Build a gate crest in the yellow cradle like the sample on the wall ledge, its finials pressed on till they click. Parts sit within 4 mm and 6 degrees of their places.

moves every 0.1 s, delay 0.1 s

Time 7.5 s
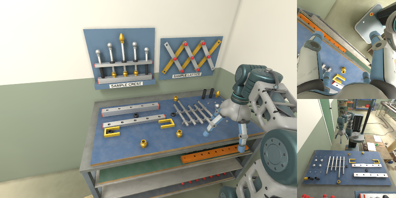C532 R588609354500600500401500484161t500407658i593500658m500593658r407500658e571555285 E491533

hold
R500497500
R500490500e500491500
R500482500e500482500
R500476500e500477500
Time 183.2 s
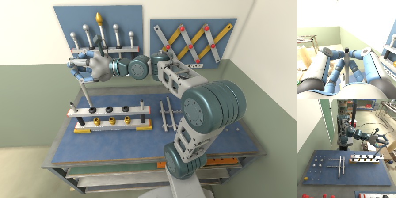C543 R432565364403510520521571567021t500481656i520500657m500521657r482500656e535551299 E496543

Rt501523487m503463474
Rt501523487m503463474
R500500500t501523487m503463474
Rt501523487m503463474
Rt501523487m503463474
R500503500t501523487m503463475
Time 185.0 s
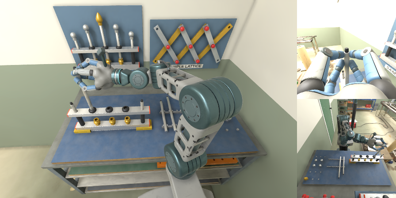C543 R432574365402508521520571567021t500481656i520500657m500521656r482500656e535550301 E496543

R500505500t501523487m503463474
Rt501523487m503463474
Rt501523487m503463474
Rt501523487m503463474
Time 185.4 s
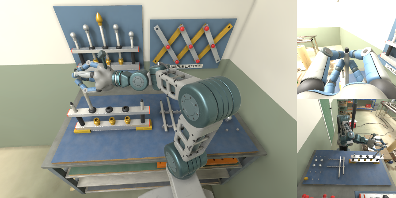C543 R432576365402509520520571567021t500481656i520500657m500521656r482500656e534550302 E496543

R500500500t501523487m503463474
R500501500t501522487m503463474
R500505499t501522487m503463474
R501510499t501522487m503463474
R501514500t501522487i461500471m503463474
R502516500499500501500t501522487m503463474
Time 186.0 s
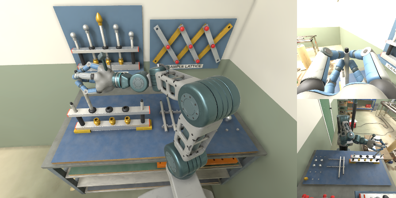C543 R432579364402509520520571567021t500481656i520500657m500521656r482500656e534550302 E496543

R502517500499500502500t501522487m503463474
R503518501499500502500m503463474
R502517501m503463474
R501515500m503463474
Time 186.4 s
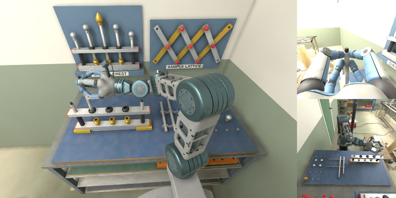C543 R433586365402507521519572567021t500481656i520500657m500521656r482500656e533551307 E496543

R500511499m503463474
R499509500m503463474
R499507500m503463474
R499507500t501522488m503463474
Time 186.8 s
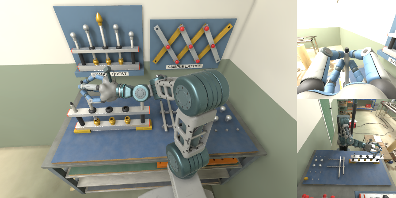C543 R433591365402507521519572566021t500481656i520500657m500521656r482500656e532551310 E496543

R500507499t501522488m503463474
R500507500t501522488m503463474
R500504500t501522488m503463475
Rt501522488m503463475
